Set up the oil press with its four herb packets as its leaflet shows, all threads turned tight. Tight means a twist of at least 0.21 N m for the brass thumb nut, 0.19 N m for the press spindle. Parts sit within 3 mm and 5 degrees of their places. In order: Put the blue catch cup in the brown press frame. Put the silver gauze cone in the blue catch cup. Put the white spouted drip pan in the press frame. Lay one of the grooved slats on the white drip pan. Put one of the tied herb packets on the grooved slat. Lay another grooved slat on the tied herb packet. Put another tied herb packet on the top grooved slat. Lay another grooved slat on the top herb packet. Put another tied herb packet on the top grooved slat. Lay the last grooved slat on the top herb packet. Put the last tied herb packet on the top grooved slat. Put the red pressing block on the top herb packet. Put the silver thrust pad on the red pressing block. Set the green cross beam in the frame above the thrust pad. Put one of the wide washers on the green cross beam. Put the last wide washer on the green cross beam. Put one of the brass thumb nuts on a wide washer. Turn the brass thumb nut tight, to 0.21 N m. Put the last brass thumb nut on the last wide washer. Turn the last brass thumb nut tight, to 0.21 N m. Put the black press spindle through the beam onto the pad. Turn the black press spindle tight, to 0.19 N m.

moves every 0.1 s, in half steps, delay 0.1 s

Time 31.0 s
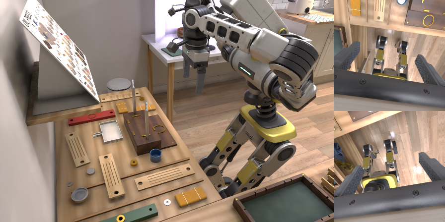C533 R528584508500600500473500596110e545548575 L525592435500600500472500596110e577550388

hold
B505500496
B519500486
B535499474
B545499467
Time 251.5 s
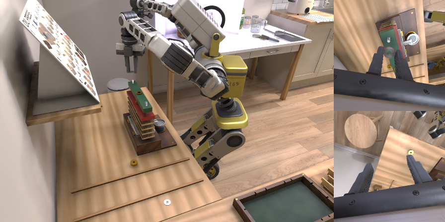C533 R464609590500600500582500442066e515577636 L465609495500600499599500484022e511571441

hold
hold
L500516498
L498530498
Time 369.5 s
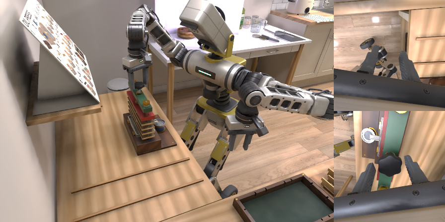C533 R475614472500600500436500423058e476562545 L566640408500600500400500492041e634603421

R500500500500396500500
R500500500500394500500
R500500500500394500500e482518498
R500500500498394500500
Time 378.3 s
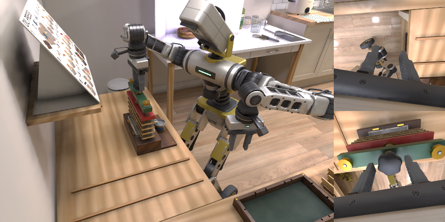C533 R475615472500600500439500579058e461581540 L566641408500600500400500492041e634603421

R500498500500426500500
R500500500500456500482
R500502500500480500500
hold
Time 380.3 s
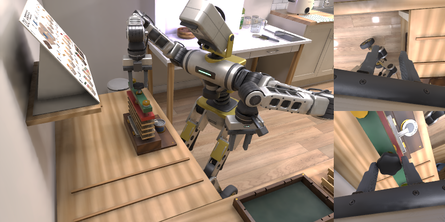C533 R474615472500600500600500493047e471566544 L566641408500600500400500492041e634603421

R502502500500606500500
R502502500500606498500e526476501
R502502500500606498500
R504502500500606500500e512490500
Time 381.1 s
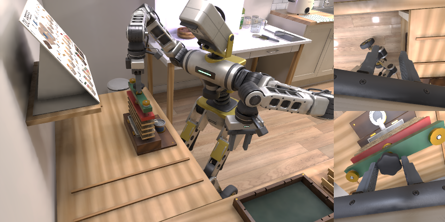C533 R474615472499600500493500400047e477561545 L566641408500600500400500492041e634603421

R504502500500606498500e496504500
R504502500500606498500e500500500
R504502500500600498500
R504502498500574498500
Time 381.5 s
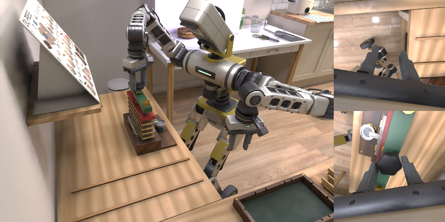C533 R474616473500600500431500427047e476561545 L566640408500600500400500492041e634603421

R504500498500542500511
R504500498500518500500
R502500500500496500500
R498500502500456500500
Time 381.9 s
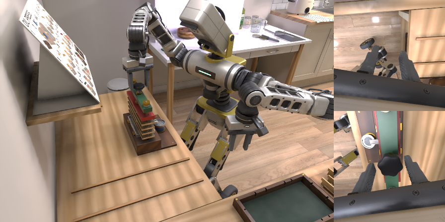C533 R475616472500600500415500448058e479559544 L566641408500600500400500492041e634603421

R498500500500416500500
R500502500500398500500
R500500500500394500500
R500500500500394500500
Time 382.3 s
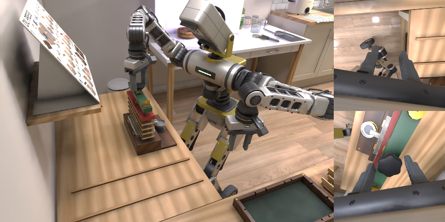C533 R475616472500600500468500405058e473564545 L566641408500600500400500492041e634603421

R498500500500394500500
R498500500500394500500
R500500500500396500500e484518496
R500500500500396500500
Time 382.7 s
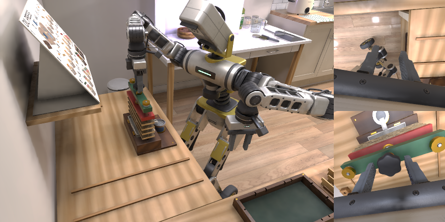C533 R475616472500600500535500406058e469568544 L566641408500600500400500492041e634603421

R500500500500394500500
R500502500500394500500
R500500500500394500500
R500500500500394500500e490516496
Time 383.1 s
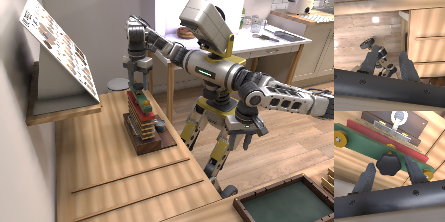C533 R475616472500600500595500468058e464574543 L566641408500600500400500492041e634603421

R500500500500394500500
R502500500500394500500
R500500500500396500500
R500500500500396500500
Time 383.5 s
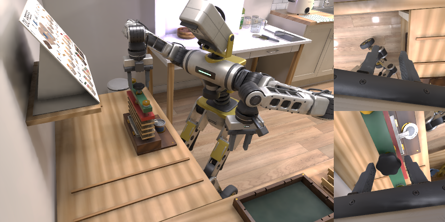C533 R475616472500600500593500536058e463577542 L566641408500600500400500492041e634603421

R500500500500394500500e492516496
R500502500500394500500
R500502500500394500500e498504496
R500500500500394500500e500498500
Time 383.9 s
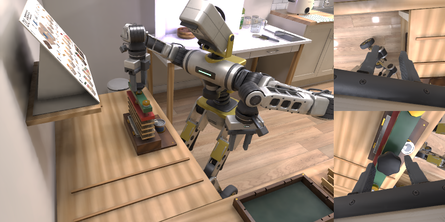C533 R475616472500600500532500595058e461581540 L566641408500600500400500492041e634603421

R500498500500394500500
R500500500500394500500e500500500
R500502500500394500500
R502500500500394500500e502496502
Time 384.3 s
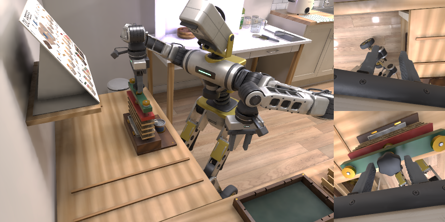C533 R475616472500600500455500589058e460581540 L566641408500600500400500492041e634603421

R500500500500400500500e504494502
R500498500500426500500
R500500500500458500483
R500500500500480500500
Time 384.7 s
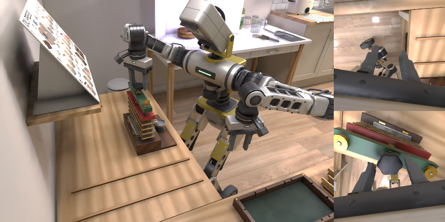C533 R474616473500600500415500553047e461581540 L566641408500600500400500492041e634603421

R502500498
hold
R502500498500500500493
R502500498500500500504
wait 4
R502500498500544500500
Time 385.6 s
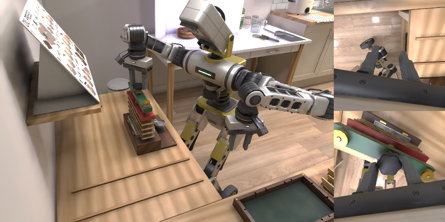C533 R474616473500600500413500550046e461581540 L566640408500600500400500492041e634603421

R502500498500588500500e508482506
R502500498500606500500
R502500498500608500500
R502500498500606500500e512478508
